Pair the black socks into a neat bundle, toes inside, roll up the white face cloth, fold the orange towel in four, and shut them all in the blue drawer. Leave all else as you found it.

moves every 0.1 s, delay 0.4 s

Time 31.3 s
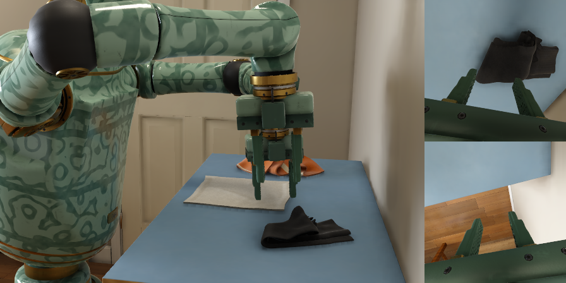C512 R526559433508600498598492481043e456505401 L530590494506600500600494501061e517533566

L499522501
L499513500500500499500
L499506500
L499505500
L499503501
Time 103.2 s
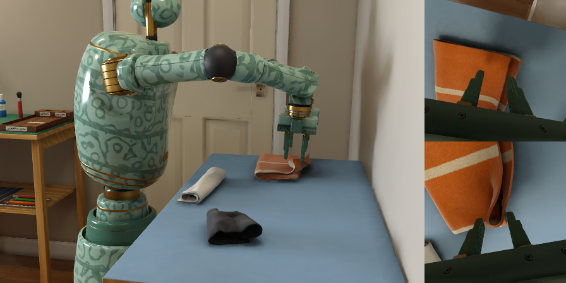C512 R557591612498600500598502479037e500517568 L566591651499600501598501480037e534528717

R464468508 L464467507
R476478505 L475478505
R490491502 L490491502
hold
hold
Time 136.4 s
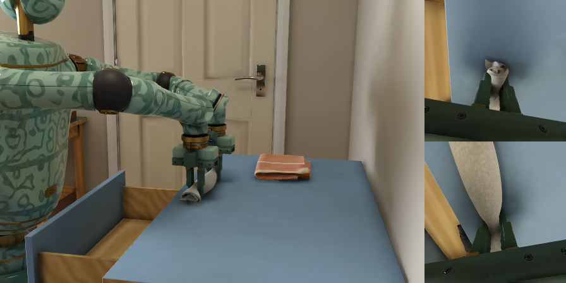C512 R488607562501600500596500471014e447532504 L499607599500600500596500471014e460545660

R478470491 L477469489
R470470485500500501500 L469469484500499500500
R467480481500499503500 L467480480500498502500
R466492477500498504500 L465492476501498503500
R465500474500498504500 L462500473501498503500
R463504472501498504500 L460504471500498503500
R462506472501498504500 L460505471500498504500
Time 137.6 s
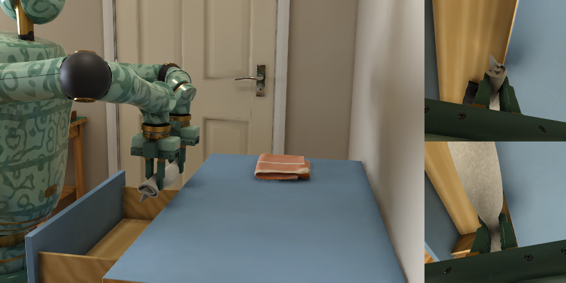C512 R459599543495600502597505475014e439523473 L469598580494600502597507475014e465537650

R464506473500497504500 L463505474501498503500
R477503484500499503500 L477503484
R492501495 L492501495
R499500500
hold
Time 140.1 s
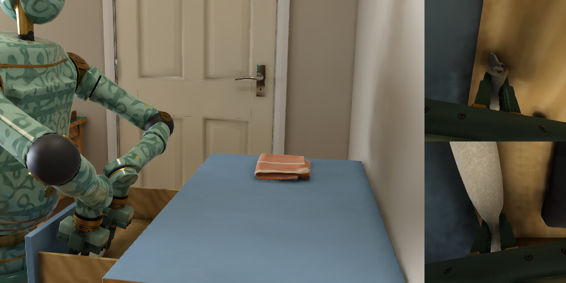C512 R415650532473596506594528481014e429561466 L423649570473596505594528481013e456575634

L500499501501500500500
R500498500500501500514 L500498500501500500514
R501496499 L500496500
R502495499500500500531 L501495499500500500528
R501494500 L502494499
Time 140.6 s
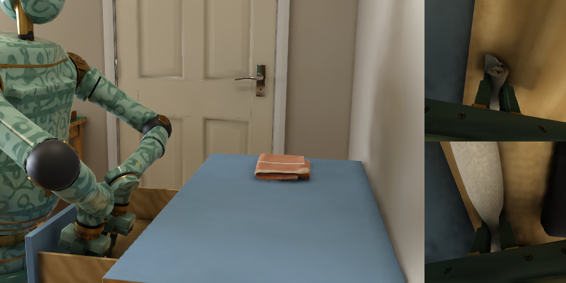C512 R416652532473596506594528481014e428561466 L424651570473596505594528481013e456576634

R504485500499500499503 L505485499499500499503
R511467498499500497500 L511467497499500498500
R517453497499500496500 L517453496499500496500
R520449498499500496500 L520449497500500495500
R523450499499500496500 L523450498500500495500
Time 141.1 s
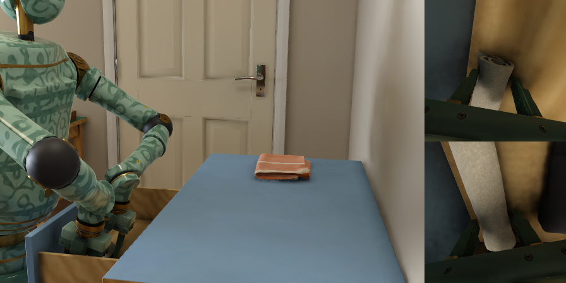C512 R416649531473596506594527481058e429559465 L424649570473596506594527481058e457574634

R526452500499500495500 L526451499499500495500
R527453501499500494500 L528452500499500495500
R528453501499500494500 L528452501499500495500
R529454501498499495497 L529453501499500495497
R531456501498500495500 L531456501499500494500e503469508
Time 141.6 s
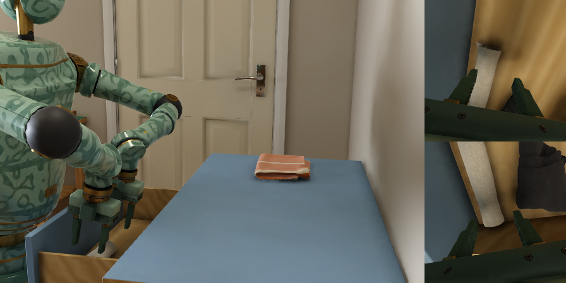C512 R427625530481598504596519480058e431540461 L435624568481598504596519481058e466554636

R535462501499500494500 L535462501499500494500
R542471500499499493500 L541471501499499494500
R547479500498499493500 L545479501499499493500
R550484500498499493500 L549484502499499492500
R553486499499498492500 L551487503499499492500
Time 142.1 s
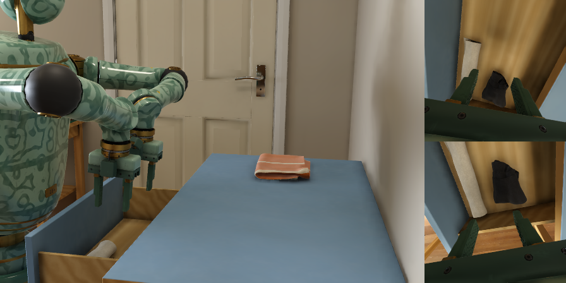C512 R444600530492600502598508480058e432523462 L451600569492600501598508480055e468536640

R554488499499498492500 L552488502499499492500
R554488499499499492500 L552488502499499492500
R554488499498499492500 L552488502499499492500
R553488499498499491500 L551488502499498492500
R553488499499499491500 L551488502499498492500
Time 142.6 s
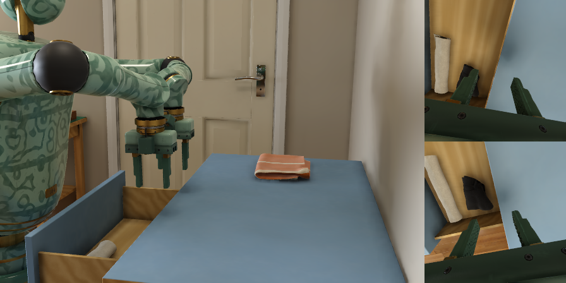C512 R470590530504600499598496482055e435517469 L478590570505600499598495482055e468531643

R554488499499499492500 L551489502499499492500
R554488499499499492500 L552489501498499491500
R543491499499499493500 L542491502499499493500
R522495499499499495500 L521495501500499496500
hold
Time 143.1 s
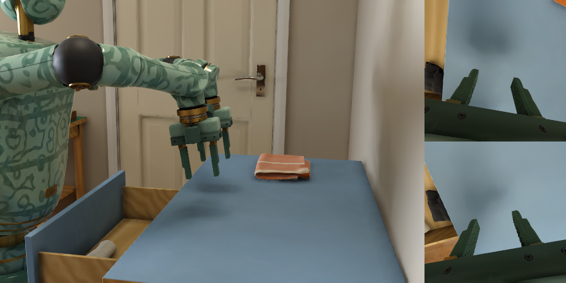C512 R499584530518598497597482484055e441517481 L506583570518598498597482485055e469531638

hold
hold
hold
hold
B500504500
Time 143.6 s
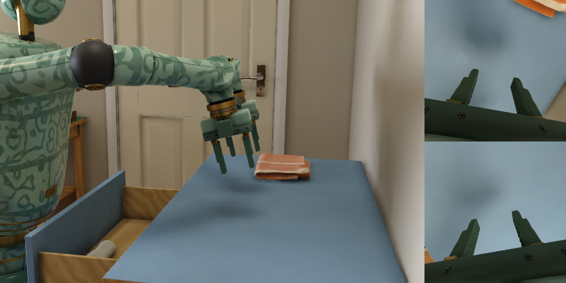C512 R514581530525597496596474486055e443518487 L520580571525597497596475486055e469532635

L499499500 B500513500
B500523500
B500532500
B500540499
B499547499
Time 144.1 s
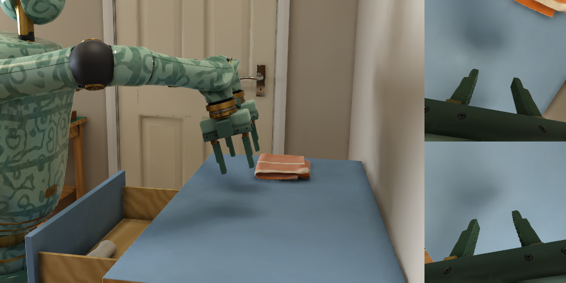C512 R514581530526597497596474486055e443518489 L520581571525597497596474486055e470532637

B499553500
R499499502 B500558500
B500562499
B499564499
B499563500
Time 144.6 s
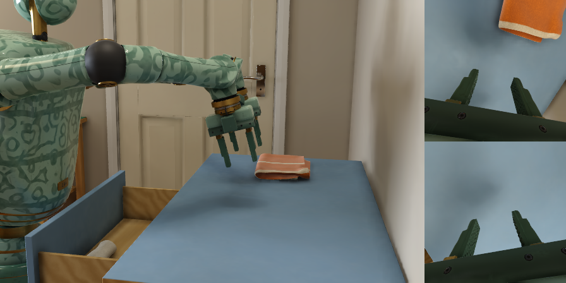C512 R518581551526597496596474486055e447518512 L524581592525597497596475486055e474532660

B500561500
B500558499
B499554499
B499548500
B500540500
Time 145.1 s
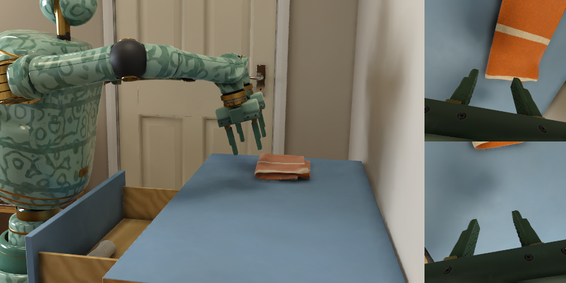C512 R524581584526597496595474486055e453518545 L530580625525597497596474486055e480532693

B500531500
B500522500
B500513500
hold
hold
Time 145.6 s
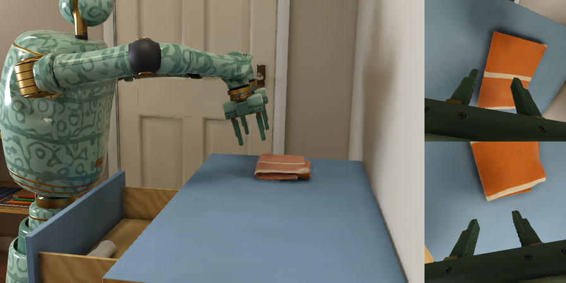C512 R529581610526597496595474486055e458518568 L535580650525597496596474486055e485532716

hold
hold
hold
R502509500 L502509500
R507528500 L506528500
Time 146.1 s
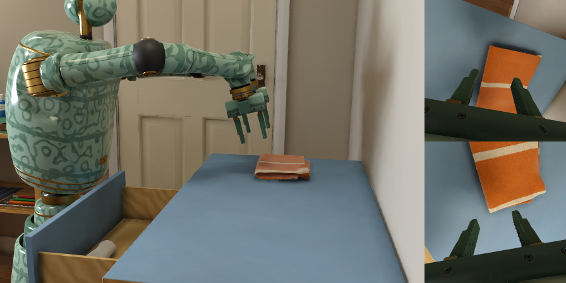C512 R530581614526597496595474485055e458518571 L536581654525597497596474486055e485532719

R511544500 L510544500
R512549500 L512549501
R509543500 L509543501
R504531499 L504531500
R501519499 L501519500
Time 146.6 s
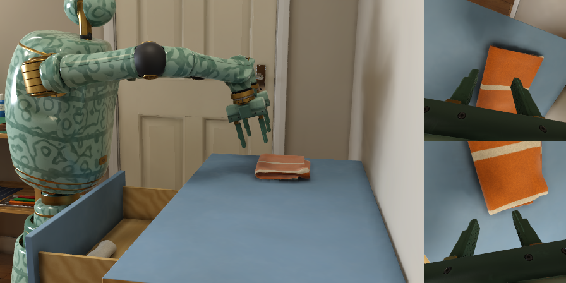C512 R532589614525597496596474486055e460525574 L538589654525597497596475486055e485538718

R500509500 L500509500
R500504500 L500504500
L500504500
R500504500
R500503500 L500503500
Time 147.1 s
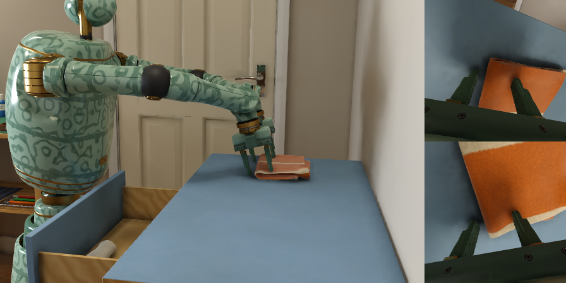C512 R535606614526597496595474485055e461535578 L541606654525597496596474486055e484547715

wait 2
R501503500500500500480 L500503500500500499480
R502504500 L501504500
R502504500500500500468 L502505500500500500460
R502503500 L503505500
R502505500500500500492 L503504500501500499460
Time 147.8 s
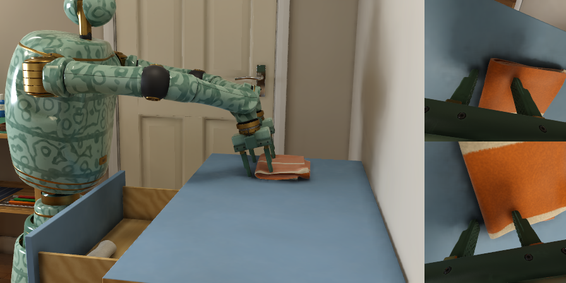C512 R535607614525597496596474486046e461535578 L541606654526597496596474486055e484547715

R502505500500500500492 L504504500500500499460
R501504499500500501494 L501503500500500500490
R501504499500500501494 L501504501500500500493
R500504499499500501495 L501505501500500500493
R500504499499500500495 L501504501500500501494
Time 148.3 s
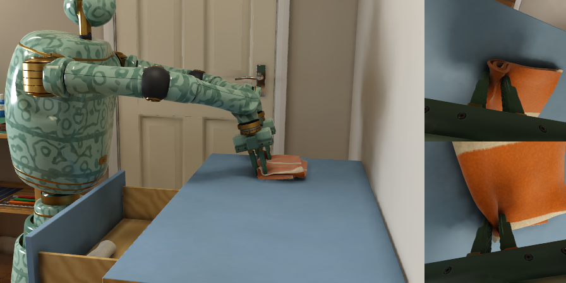C512 R536607614526596496595473486012e461536579 L542606654526597496595474486014e484547714

R501504499500500500495 L500506502501500501495
R500504499500500501500 L500506502501500501495
L500506502501500501495
hold
hold
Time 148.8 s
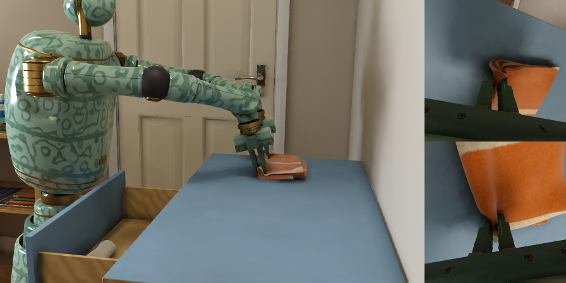C512 R536607614526596496595473486009e461535579 L542605654526596496595473486009e485546714

R495491500500500502500 L494494503501499502500
R490477501500500503500 L488481503501499503500
R486467501500500503500 L485470502500500503500
R482462500500500502500 L481463499500500503500
R478460497500500502500 L477460496
R474459494500500502500 L474459494
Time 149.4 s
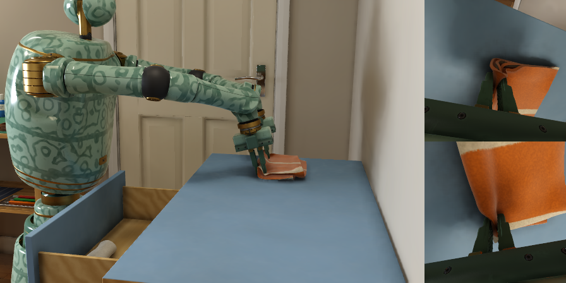C512 R535604614524597497596475486009e461532577 L541603654525597497596475486009e485545716

R471459493 L472459492
R468460492500500502500 L469460490500500502500
R465468488500500503500 L466467487501500503500
R462478484501501503500 L464477483501501503500
R458489479501501504500 L460488478501501504500
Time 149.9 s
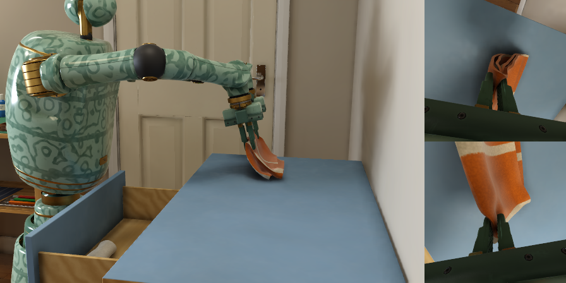C512 R524584613522598497596478486009e456516566 L530584653522597497597478486009e485533720

R455496476500501505500 L457495475501501504500
R453499476500502505500 L455498473501502504500
R453500476501502505500 L455500474500502504500
R453501475501501505500 L456500474500501504500
R453501474501501505500 L456500473501501505500
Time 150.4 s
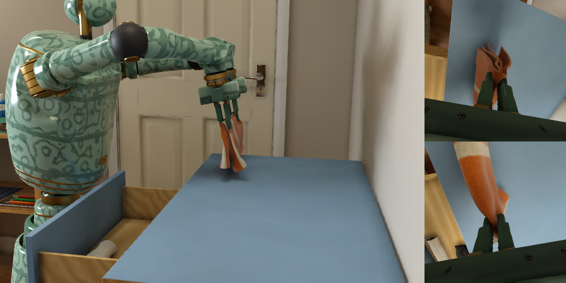C512 R504571604518598497597482485009e445507549 L510571644517598498597483485009e485522715

R452501475500502505500 L456500473501502505500
R452501475500502505500 L455501474500502504500
R453501475500502505500 L456500474500502504500
R456501477501501505500 L459500476500502504500
R472501486 L474500485500501503500
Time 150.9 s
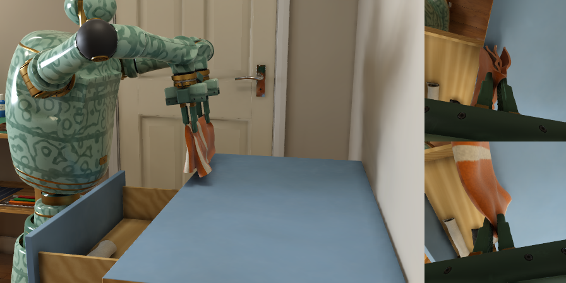C512 R480572591511599498598488482009e428508532 L487572630511599499598489483009e484517702

R489500495 L491500495
R498500500499501502500
R500499501
L499499500500500501500
hold
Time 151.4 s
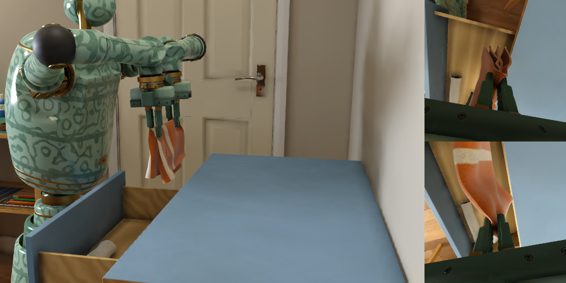C512 R460572580506600499598494481009e414511522 L468572619506600500598494481009e481515690

hold
hold
R499500500
hold
hold
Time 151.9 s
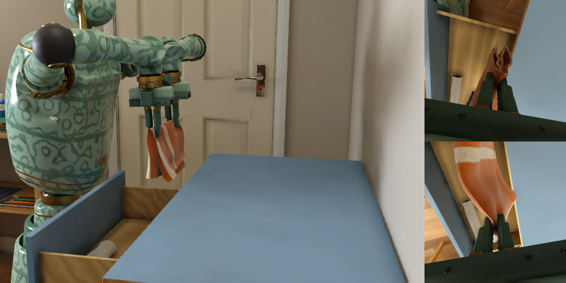C512 R460572580505600498598495480009e414510523 L468572619505600499598495481009e481515691

hold
hold
hold
hold
hold
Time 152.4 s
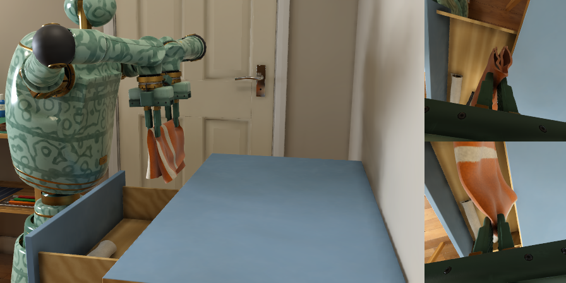C512 R460572580505600498598495480009e414510523 L468572619505600499598495481009e481515691

hold
hold
hold
hold
hold
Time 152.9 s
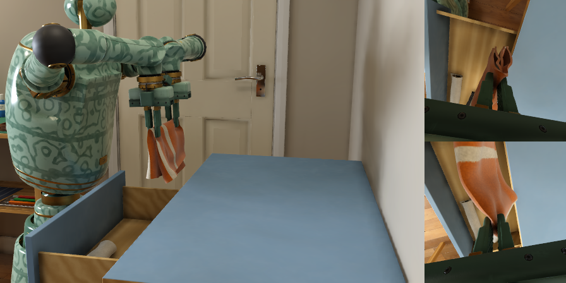C512 R460572580505600498598495480009e414510523 L468572619505600499598495481009e481515691

hold
hold
hold
hold
hold
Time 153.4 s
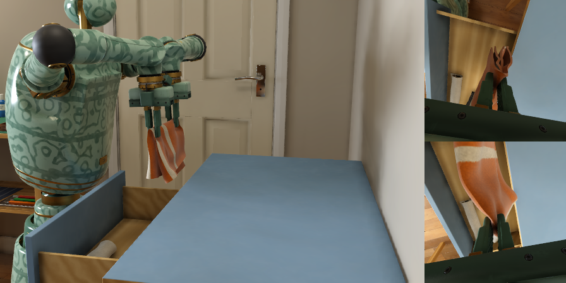C512 R460572580505600498598495480009e414510523 L468572619505600499598495481009e481515691

hold
hold
hold
hold
hold
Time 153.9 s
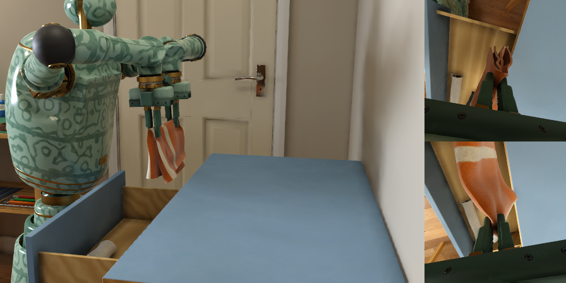C512 R460572580505600498598495480009e414510523 L468572619505600499598495481009e481515691

hold
hold
hold
hold
hold
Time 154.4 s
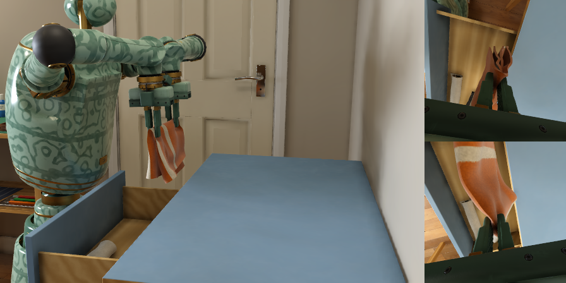C512 R460572580505600498598495480009e414510523 L468572619505600499598495481009e481515691

hold
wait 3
R499522501500500499500 L499522501500501499500
R498544501499500497500 L498545502500501497500
R499553501499500496500 L499554502499500496500
R500551501499500495500 L500551501499500495500
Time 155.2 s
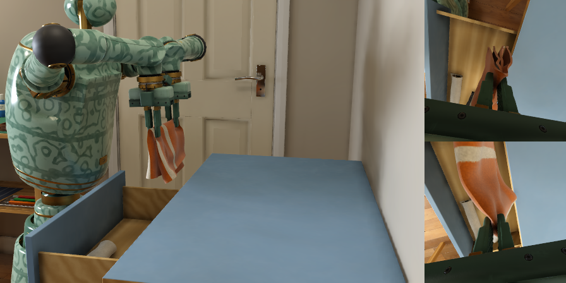C512 R460572580505600498598495480009e414510523 L468572619505600499598495481009e481515691

R503547500499500493500 L503547501499501493500
R508542498499500491500e507519501 L509542500498501492500e500531498
R514538497498500490500 L515538499498500490500e499529499
R518534496498500489500 L518535498498500489500
R516532496498500489500 L517532497498500489500
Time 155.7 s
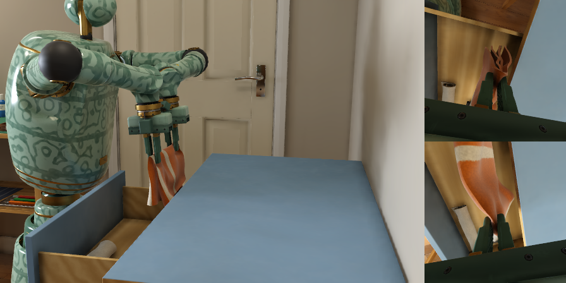C512 R460595580511599496597488480009e418523522 L468595619512599498597488481009e483531689

R511530497498500490500 L512529498498500490500
R499525500 L499525501
R486521503500500499500 L486521504499501499500
R478520505501500502500 L478519505500500502500
R475520505501500503500 L475519505501500503500
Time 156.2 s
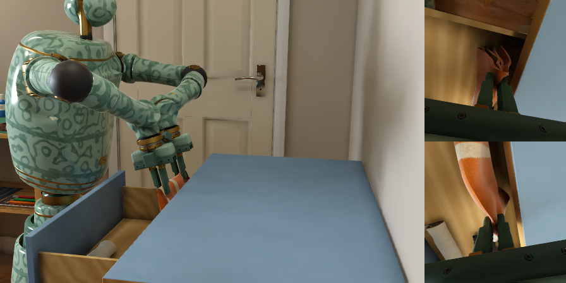C512 R467615579528596493594471481009e423532523 L475615618528596495594471481009e482545687

R475518505501501504500 L476518505501500504500
R476517505501501504500 L476517505501500505500
R476517505501500505500 L476517505501500505500
R477517504501500506500 L476518505501500505500
R478517504501500506500e502508503 L477517504501500506500
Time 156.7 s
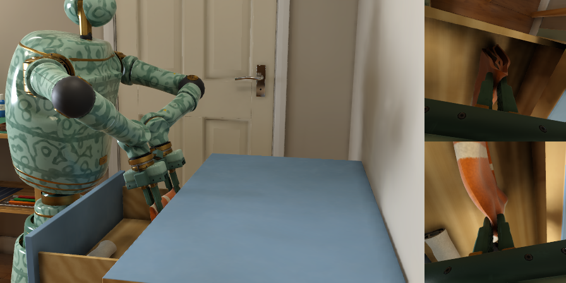C512 R458627581527596494594472481009e422540523 L466627620527596495594472481009e480552686

R479517504501500507500 L479517504501500507500
R479519505502500508500 L479519505502500508500
R479521505502500508500 L479521505502500508500
R480521504502500508500 L480521504501500509500
R483519503502500508500 L483519504501500508500
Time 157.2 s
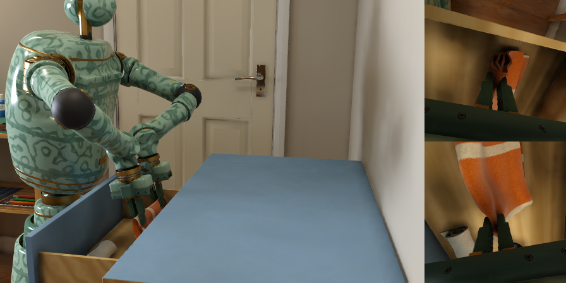C512 R446637583518598496596482480009e423545525 L454637622517598497597482481009e477559685

R490511502 L490512503501500505500
R496503501501500502500
hold
R500499500500500501500 L500499500500500501500
hold
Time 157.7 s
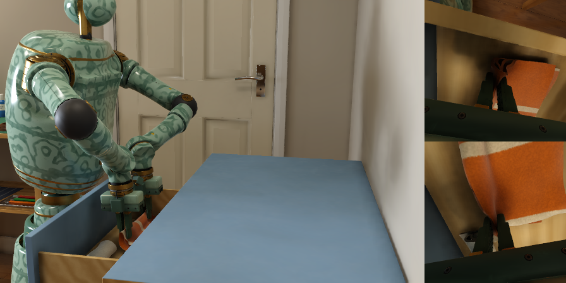C512 R436647585504600499598496480009e423552526 L444647625504600500598496481009e473568686

hold
hold
hold
hold
hold
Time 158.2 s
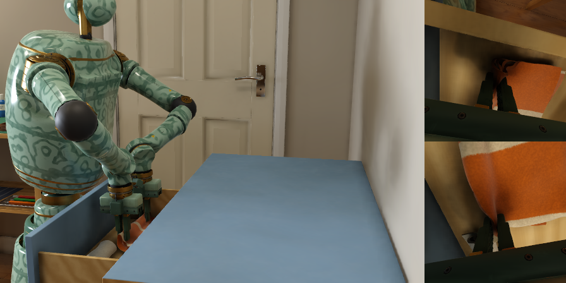C512 R436647585503600499598497480009e423551526 L444648625503600500598497481009e473568686

hold
R499499500500500501510 L499499501500500501510
R499498500500500502525 L499498501500500502525
R499498501500500503500 L499497501501500503500
R499495501 L499494500501500502503
R499480500501500501500 L500480499500500501500
R501464499 L501464499500500501503
R505457497e493471490 L505455500
R508457493501500500503e489470490 L511453499500500500507
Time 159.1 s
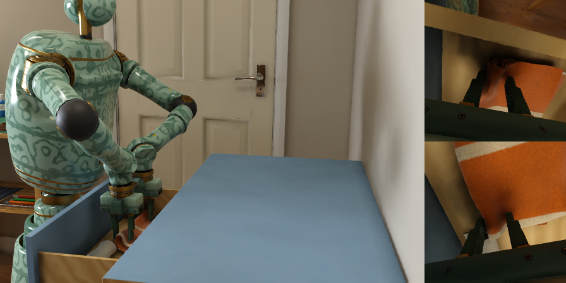C512 R436646585500600499598499480034e424551526 L444646625500600500598500481037e474567686

R512460489502500500500 L516453498
R514463486502500500500 L519453498500500500506
R516464485502500500500 L521453498
R516464484502500500500 L522453498500500501507
R516464483503500500500 L522454498
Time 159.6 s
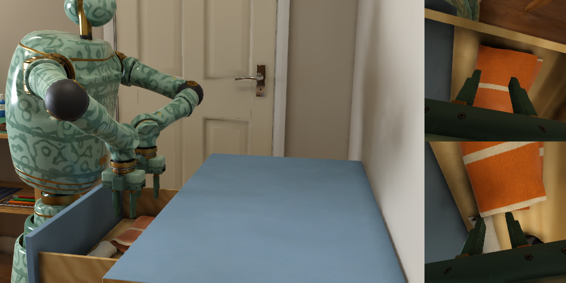C512 R439625582500600501598500480037e417537520 L448624624500600500598500480047e480551688

R516464483503500500500 L522454498501500500506e503471507
R517464483502500499500 L522454498
R516467485502500499500 L521457499500500500500
R509479491 L512473500
L504491500
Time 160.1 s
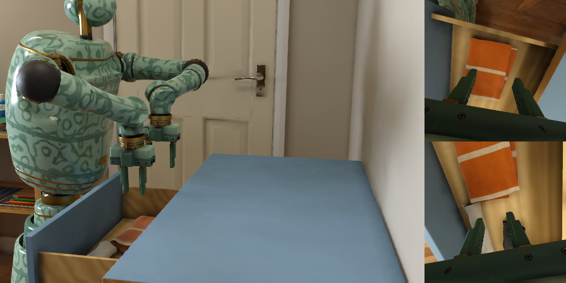C512 R448606573501600507598501480037e404527516 L460599623499600500598501480066e484533692

hold
R500500500
hold
hold
R491500481503500500483
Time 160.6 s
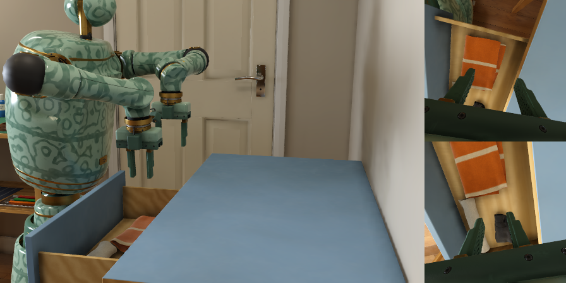C512 R452597569502600508598500480037e400525515 L466587623499600500598501480066e484526693

R483500462506500499470
R476500456508500498500
R472501460507500498493
R468503468506500499500
R463504475506500499500
R457506482505500499500e444523519
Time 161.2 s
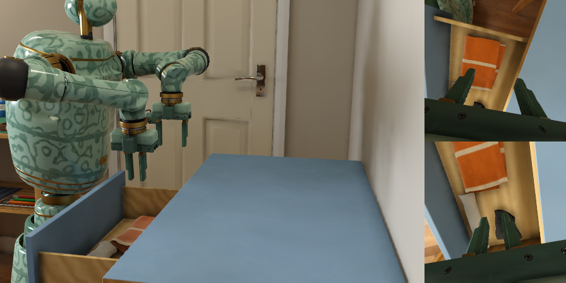C512 R448597558503599514598500480003e381531513 L466587623499600500598501480066e484526693

R453507486505500499500e445521525
R451507489505500500500e447516529
R450507490505500500500e450509532
R449507491505500500500e454502535
R449507491505500500500e460495534
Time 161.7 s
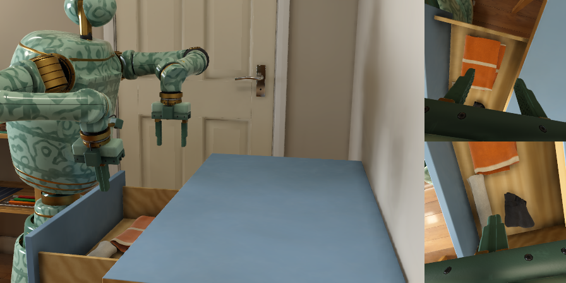C512 R428599544506596526598500480000e350544522 L466587623499600500598501480066e484526693

R450508490505499500500e464491533
R452509490505499499500e471491531
R462515492504500500500
R475522495502500500500e493493509
R489529496e501495498
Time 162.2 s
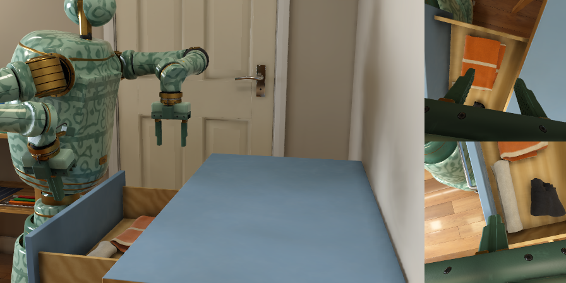C512 R402603538508593536598500480000e326545540 L466587623499600500598501480066e484526693

R498534497500500501500e507499490
R502537498e510503487
R503535499
R503521500
R501506500
